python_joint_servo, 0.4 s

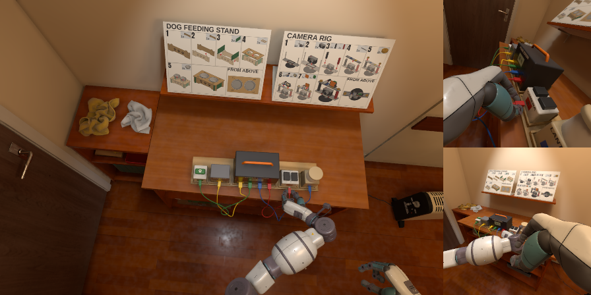R joints 123 63 -66 103 106 -59 23, 758 -208 1094, -8 50 -86, 90 41 15, 11, tips 21 36 153, 23 80 155, 9 55 93. L joints 99 -4 -49 46 -18 -102 154, 1039 75 808, 74 24 -63, 33 -94 3, 0, tips 21 -44 153, 24 -73 154, 9 -55 79. Torso joints 290. Base. Camera 618 284 2181, 36 13 -93, 35 -94 1
right.servo_j([2.144, 1.099, -1.160, 1.798, 1.849, -1.024, 0.402])
right.gripper.move(0.011)
right.move_thumb(0.021, 0.036, 0.153)
right.move_index(0.023, 0.080, 0.155)
right.move_middle(0.009, 0.055, 0.093)
left.servo_j([1.728, -0.070, -0.850, 0.806, -0.316, -1.776, 2.683])
left.gripper.move(0.000)
left.move_thumb(0.021, -0.044, 0.153)
left.move_index(0.024, -0.073, 0.154)
left.move_middle(0.009, -0.055, 0.079)
torso.move(0.290)
base.move(0.000, 0.000, 0.000)

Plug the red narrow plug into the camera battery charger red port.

right.gripper.move(0.012)
left.servo_j([1.773, -0.068, -0.916, 0.741, -0.233, -1.748, 2.715])
left.move_thumb(0.023, -0.054, 0.150)
left.move_index(0.026, -0.063, 0.151)
